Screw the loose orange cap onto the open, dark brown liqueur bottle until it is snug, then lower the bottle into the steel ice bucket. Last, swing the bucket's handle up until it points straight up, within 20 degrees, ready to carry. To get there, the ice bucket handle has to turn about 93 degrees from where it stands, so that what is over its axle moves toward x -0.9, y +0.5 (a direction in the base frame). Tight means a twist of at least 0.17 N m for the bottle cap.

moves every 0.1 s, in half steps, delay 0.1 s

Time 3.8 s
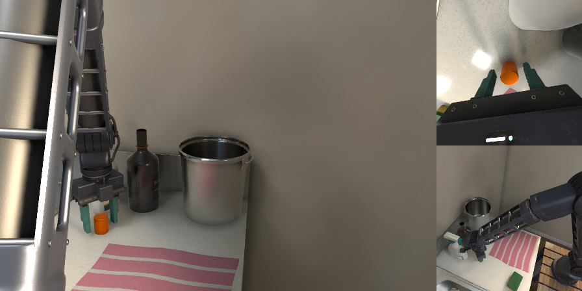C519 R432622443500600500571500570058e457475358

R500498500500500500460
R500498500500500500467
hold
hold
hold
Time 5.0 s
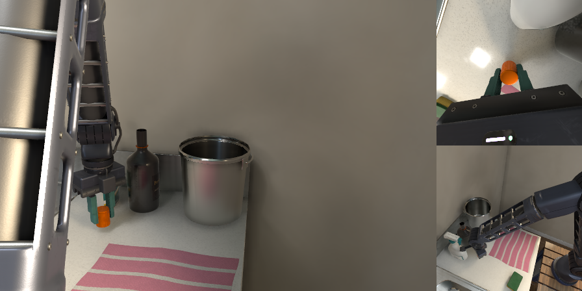C519 R435616444500600500564500577031e459473354

R566384518500406500500
R569380521500402500500
R566380524500398500500
R560380534500394500500
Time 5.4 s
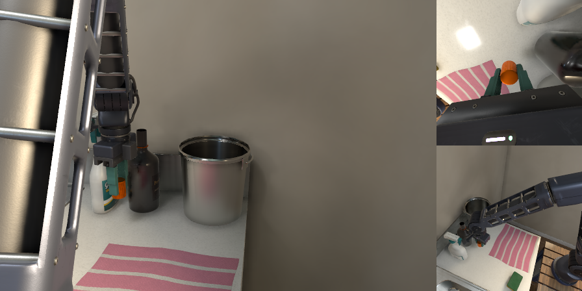C519 R445597446500600500517500599031e468468344

R548382547499390498500
R532388567500388500500
R517396582500386500500
R499408596500390500500
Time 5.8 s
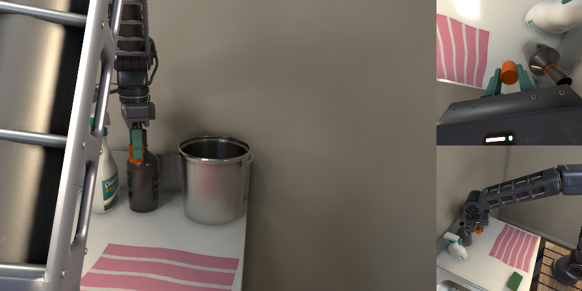C519 R454576453500600500455500589031e475467341

R484420602500396500500
R476438594500412500500
R477454579500432500500
R483480548502458499500
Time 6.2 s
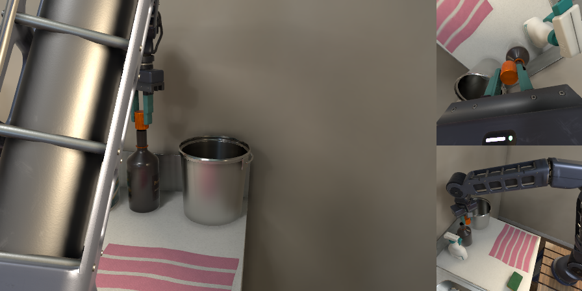C519 R454561470500600499411500546031e480473351

R488502524
R496512506
R499512503
hold
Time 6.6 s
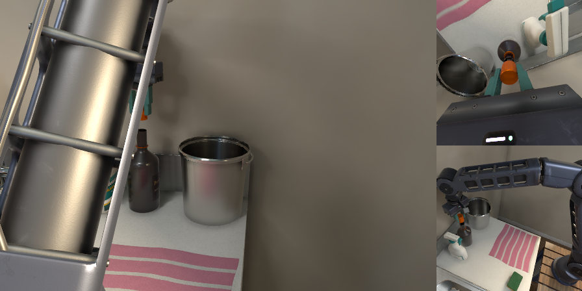C519 R452560476501600500404500529031e481476357

hold
hold
hold
R501518497
R501534497
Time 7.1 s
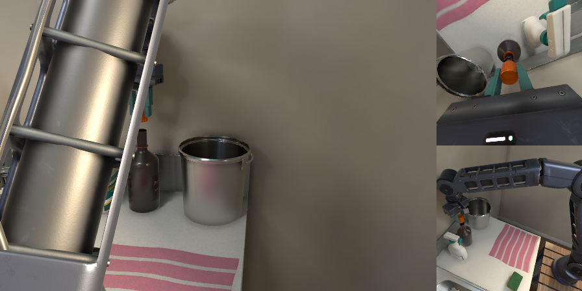C519 R452560476500600500404500529031e481476357

R501544497
R500540500
R500540500
R500544500
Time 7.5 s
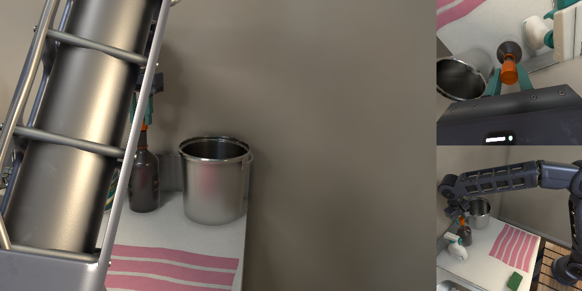C519 R452566476500600500404500529031e482477358

R500548500
R500548500500506500500
R500536500500544500500
R500520500500586500500
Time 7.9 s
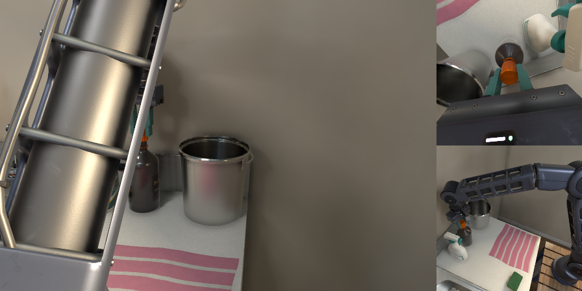C519 R452574476501600500404500530031e482478360

R501510502500620500500
R501510502500632500500
R501510502500636500500
R501510502500636500500
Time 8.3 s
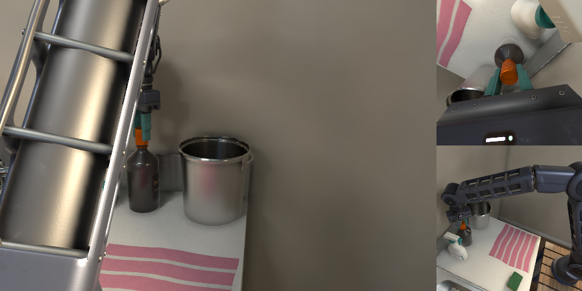C519 R452576476500600500436500577031e477477360

R503510501500636500500
R503510501500636500500
R503510501500636500500
R503510501500636500500
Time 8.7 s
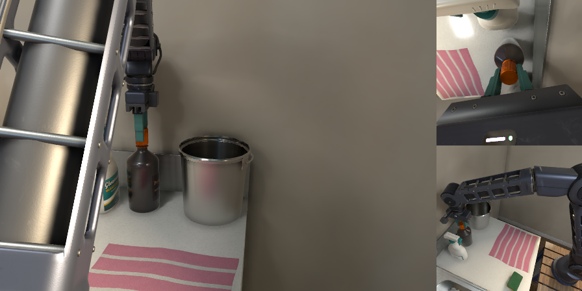C519 R452576476500600500510500599031e470476359

R503510501500636500500
R503510501500636500500
R503510501500636500500
R503510501500636500500
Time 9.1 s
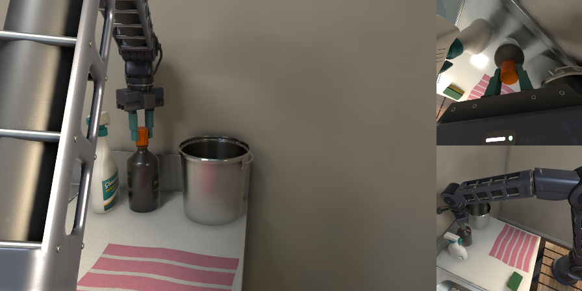C519 R452576476500600500578500562031e464476359

R502510499499636498500
R502510499499636498500
R504510498499636498500
R504510498500636500500
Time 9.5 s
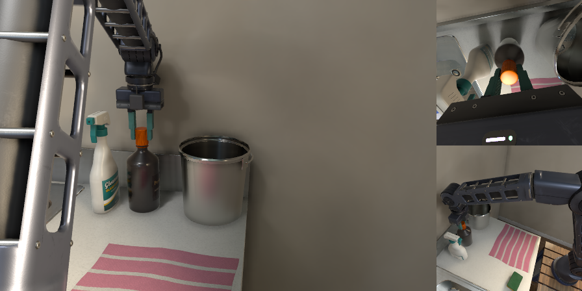C519 R452576476500600500599500488031e457475358

R504512498500638500500
R502514499499636498500
R502516499499632498500
R502516499499624498500
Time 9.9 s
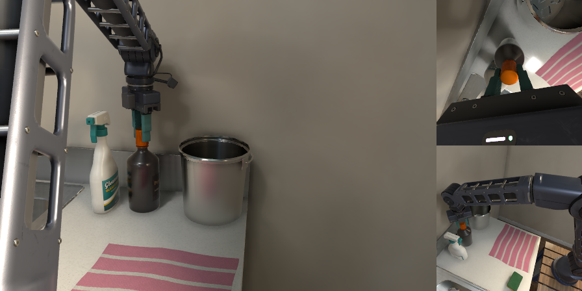C519 R452576476499600500560501420031e451476358

R502518499500618500500
R502520499500612500500
R502520499500606500500
R499522498498600501500
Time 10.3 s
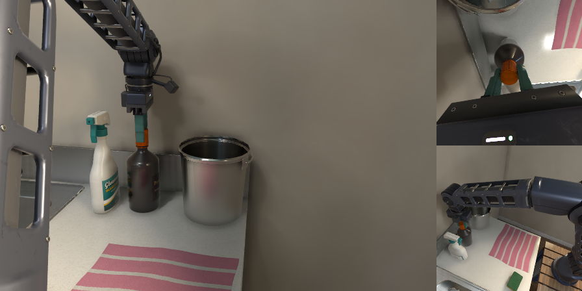C519 R452576476500600501494501400032e445476358

R497522499498596501500e459512506
R497524499498592501500
R497524499500588500500
R498522501500580500500
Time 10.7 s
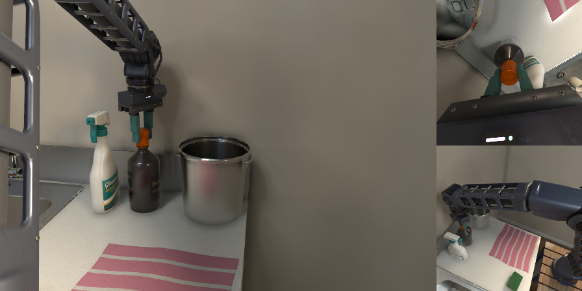C519 R452577476500600500442500419032e439478358

R500518500499566498500
R498516501497550499500
R499516498497530499500
hold
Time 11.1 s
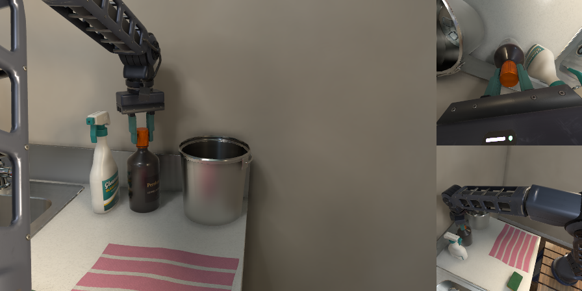C519 R452578476500600501414500448032e434479358

R500514500500506500500
hold
hold
R500486500500500500500
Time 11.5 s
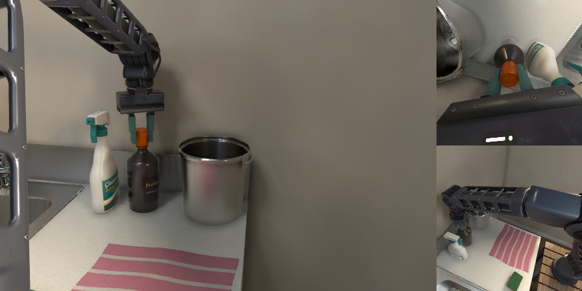C519 R452578476500600500411500453032e434479359

R500456500500494500500
R500420500500472500500
R502388499500446500500
R500374500500420500500
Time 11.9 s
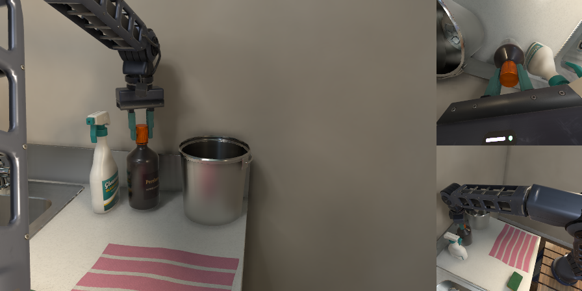C519 R452574476500600500413500450032e435478357

R500362500500406500500
R499358498500396500500
R502360499500394500500
R506370500500392500500
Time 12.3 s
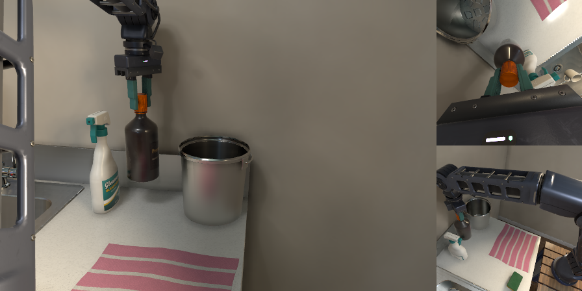C519 R452552476500600500449500414032e441474353

R513380499500394500500
R528394499500394500500
R540410498500394500500
R558430500500392500500
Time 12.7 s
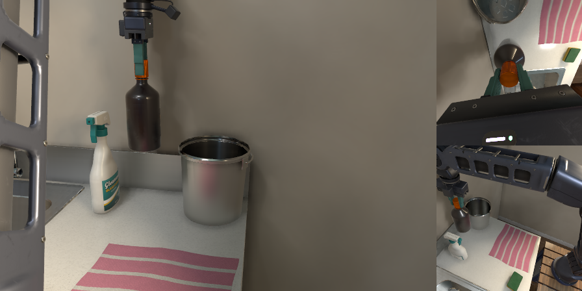C519 R454532476500600500511500401032e448472350

R573446498500392500500
R590464497500392500500
R604480496500394500500
R617494495500394500500
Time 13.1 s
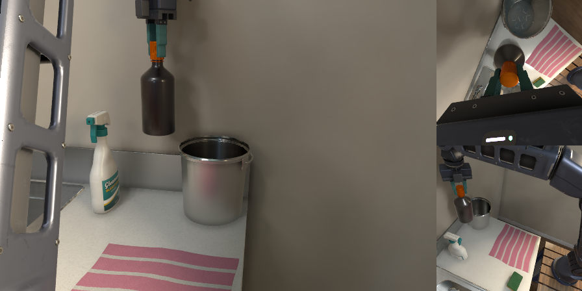C519 R465522475500600500568500427032e455471350

R623500494500394500500
R622504497500396500500
R616504497499404498500
R594504498500422500500
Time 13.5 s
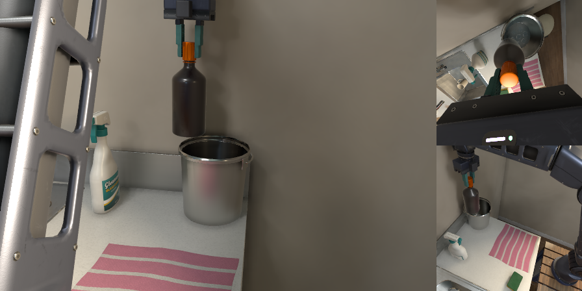C519 R486523474500600500598500480032e465471350

R568502498500442500500
R538498497500466500500
hold
hold
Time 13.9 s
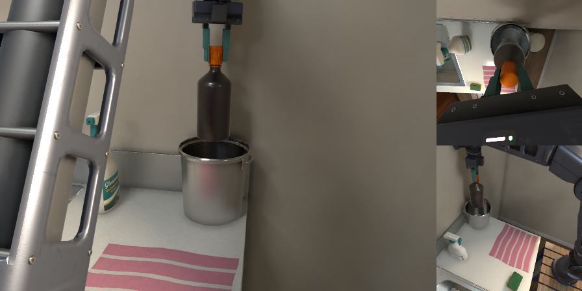C519 R499524474500600500598500520032e471472351

hold
R502520499
R502552499
R504592498
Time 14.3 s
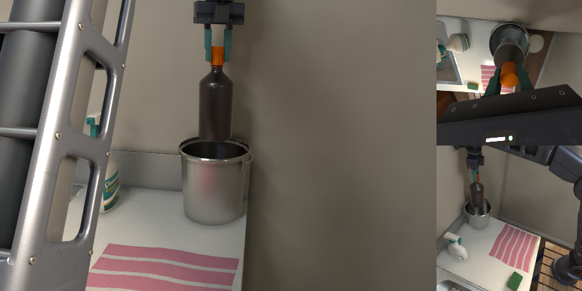C519 R500525473500600500598500521032e471472351

R506614498
R506626498
R508630499
R506624500
